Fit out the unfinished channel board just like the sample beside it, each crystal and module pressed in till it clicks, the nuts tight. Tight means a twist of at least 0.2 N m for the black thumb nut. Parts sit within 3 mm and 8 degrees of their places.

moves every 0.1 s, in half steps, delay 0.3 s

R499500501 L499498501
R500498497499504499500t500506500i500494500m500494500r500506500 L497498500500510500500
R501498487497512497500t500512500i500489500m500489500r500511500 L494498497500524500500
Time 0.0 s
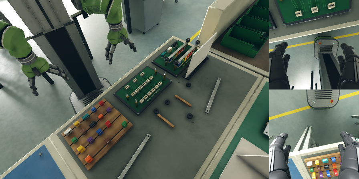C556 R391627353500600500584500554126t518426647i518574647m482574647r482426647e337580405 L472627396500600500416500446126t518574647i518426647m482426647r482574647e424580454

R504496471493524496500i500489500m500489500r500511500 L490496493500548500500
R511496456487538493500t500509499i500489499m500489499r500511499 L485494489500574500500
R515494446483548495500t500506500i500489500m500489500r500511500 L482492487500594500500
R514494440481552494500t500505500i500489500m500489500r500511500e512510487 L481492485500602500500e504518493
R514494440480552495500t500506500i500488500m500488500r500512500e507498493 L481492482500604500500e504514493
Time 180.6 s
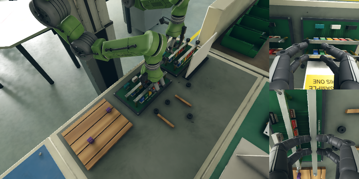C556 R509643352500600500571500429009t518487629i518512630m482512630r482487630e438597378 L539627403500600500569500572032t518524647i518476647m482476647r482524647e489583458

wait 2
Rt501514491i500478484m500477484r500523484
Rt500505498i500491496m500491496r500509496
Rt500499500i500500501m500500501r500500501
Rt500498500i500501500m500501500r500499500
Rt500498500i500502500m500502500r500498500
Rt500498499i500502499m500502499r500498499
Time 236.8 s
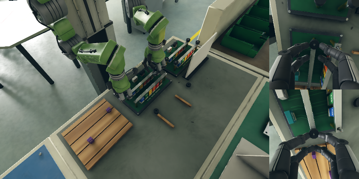C556 R474641340499600499557500418016t518484646i518516646m482505642r482495642e419603387 L513641377500600500578500437022t518519646i518481647m482482646r482518647e493594450

Ri495463478 L497500508500536500500t500473487i500537478m500533480r500467479
Ri495463478 L495500509499556502500i500535479m500525484r500475484
Ri495463478 L496498512499562502500t500473486i500537478m500525485r500475485
Ri495463478 L497498510500550500500
Ri495463478 L499500507500526500500
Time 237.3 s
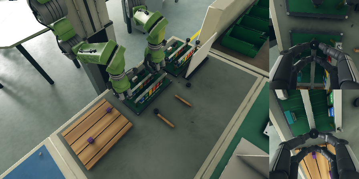C556 R474641340499600499557500418016t518484646i518516646m482505642r482495642e419603387 L513641378500600501570500429017t519517646i518484646m482494642r482505642e493595451

Ri495463478
Ri495463478
Ri495463478
Ri495463478 L502498507498516499500
Ri495463478 L500498510498542499500
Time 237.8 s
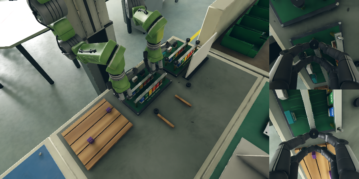C556 R474641340499600499557500418016t518484646i518516646m482505642r482495642e419603387 L512641379500600500543500410017t520517646i518484646m482494642r482504642e493596452

Ri495463478 L500500513500546500500
Ri495463478 L505498509501528498500i501537479
Ri495462478 Lt499476488i501536479
Ri495462478 Li501536479
Ri495462478 Li502536479r500476485
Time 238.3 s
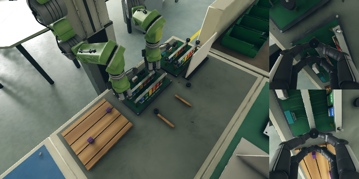C556 R474641340500600500557500418015t518484645i518516646m482505642r482495642e419603387 L511641380499600500522500402014t519515645i518485646m482494642r482504642e493596453

Ri495462478 Lt500487495i501520492m500513494r500487494
Ri495462478 L509494505t501500500i500501500m500501500r500499500
Ri495462478 Lt501501500i500499500m500499500r500501500
Ri495462478 Lt500501499i500499499m500499499r500501499
Ri495462478 L509496502500482500500t500501499i500499499m500499499r500501499
Ri494463478 L507496498500452500500t500502499i500499499m500498499r500502499
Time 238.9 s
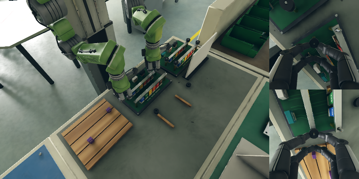C556 R474641340500600499557500418016t518484646i518516646m482505642r482495642e419603387 L511641380500600500520500402017t519517646i518483647m482493643r482505643e493596453

Ri494463478 L508498493498430499500t500505500i500497499m500491502r500511502e503496490
Ri494463478 L508500493498422499500t500506501i500496500m500489503r500513503e503496490
Ri494463478 L507500495500438500500i500497500m500489503r500513503e502498491
Ri494462478 L504498498500468500500t499501501m500492503r500508503
Ri494462478
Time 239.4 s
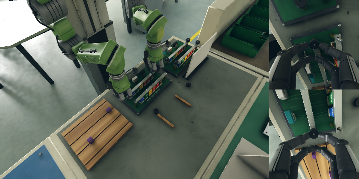C556 R474641340499600499557500418016t518484646i518516646m482505642r482495642e419603387 L513640379500600500554500416026t519521645i518479646m482488643r482511643e493595452

Ri494463478 Lt500498500m500497501r500503501
Ri494463478 Lt500499500
Ri494463478
Ri494462478
Ri494462478 L501500506
Ri494463478
Ri494463478
Ri494463478 L502500504
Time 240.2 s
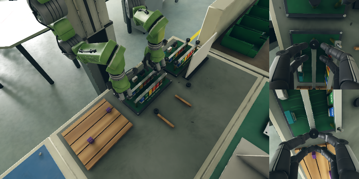C556 R474641340499600499557500418016t518484646i518516646m482505642r482495642e419603387 L513640378500600500570500429030t518523647i518477646m482477647r482523646e493595450

Ri494462478
Ri494462478 Lt500497500i500502500m500503500r500498500
Ri494463478 L502502504t500495500i500504500m500505500r500496500
Ri494463478 L502504504t500495500
Ri494463478 Lt500495500i500504500m500505500r500496500
Ri494462478 Lt500501500i500504500m500505500r500496500
Ri494463478 Lt500501500i500504500r500496500
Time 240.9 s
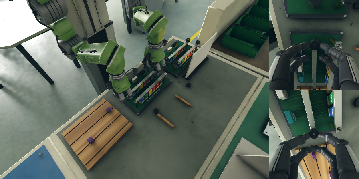C556 R474641340499600499557500418016t518484646i518516646m482505642r482495642e419603387 L513640378500600500570500429028t518522647i518478646m482478647r482522646e493595451

Ri494463478 L499500504499504502500t500498500i500501500m500501500r500499500
Ri494462478 L498500506499524502500t500484494i500519492m500518491r500482492
Ri494462478 L497500510500548500500t500471486i500536480m500535479r500466480
Rt502525488i494462478 L496500512500560500500t500464478i500546467m500543468r500457469
Ri494463477 L496500512500558500500t500466479i500544469m500532476r500468476
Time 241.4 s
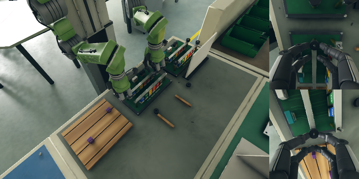C556 R474641340499600499557500418016t518484646i518516646m482505642r482495642e419603387 L513641378500600500570500428021t518519647i518482647m482485647r482516646e493595451

Ri494463477 L497498510500538500500t499466481i500544471m500531478r500468478
Ri494463477 Lt498468482i500543472m500530479r500469479
Rt501525487i494463477
Ri494463478
Rt501520491i495471485m500482490r500518490 L501498506t498475488i501534482m500523486r500476486
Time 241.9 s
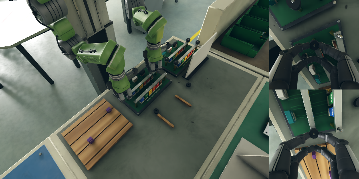C556 R474641340499600499557500418016t519484646i518516646m482505642r482495642e419603387 L512641380500600500534500406017t521516646i518484646m482497641r482506641e493597452

R507494508t500507497i498489496m500493497r500507497 L501496506t499491497i500513496m500509496r500491496
R507492508t500499500i500501500m500501500r500499500 L501494506t500501500i500500501m500499500r500501500
Rt500499500 L501494506t500501500i500499500
R505490507t501499500i500501500m500501500r500499500 L502492504t500501499i500498499m500499499r500501499
R503480505t500499500i500501500m500502500r500498500 L500482503t500501499i500498499m500499499r500501499
R502468504500496500500t500495499i500504499m500508501r500492501 L503470500t499504499i500494499m500492501r500508501
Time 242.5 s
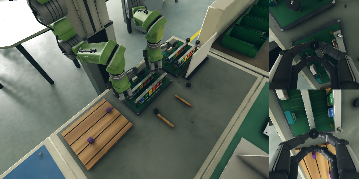C556 R475641340499600500558500418019t518483646i518517647m482506643r482494643e420603387 L512641380500600500533500406019t521518647i518483646m482495642r482507643e493596452

R504456501500476500500t500494500m500512503r500488503 L519460492500494500500t499505500i500495500m500487503r500511503
R508448496500456500500t500496500i500504500m500513503r500487503 L536456483500488500500t498503501i500496501m500486504r500512504
R514456496500434500500m500510503r500490503 L562464470500480500500m500489504r500509503
R519476495500414500500e507480495 L588484457500472500500m500493502r500506502e532472441
R523492493500400500500i500501500m500503501r500497501 L607504449500466500500m500496501
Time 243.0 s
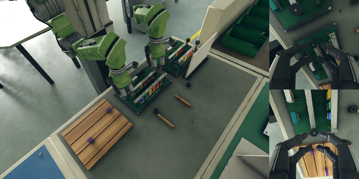C556 R476633340500600500566500425030t518476646i518522646m482515644r482485644e421600386 L515634379500600500535500406030t520524646i518477646m482486643r482516644e493594450

R527500491502396501500m500502500r500498500 L613514447498466499500
R526504493500396500500 L609522449500466497500
R525502494500398500500m500501500r500499500 L600526451498468496500r500501500
R522502495500398500500 L578536462497474498500
R522500495500396500500 L554546477497482498500
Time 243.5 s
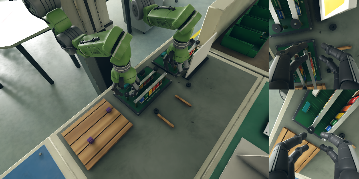C556 R482629338499600500600501498032t518476646i518524646m482523646r482477646e425593383 L540633367499600501558501419032t518524647i518476647m482477646r482523646e503588434

R522502495500396497500 L530544488498490496500
R524502496500396497500 L511532496
R523502493498398499500 L500518500
R523502493500396500500 L498508503498500499500
R523502493500396500500
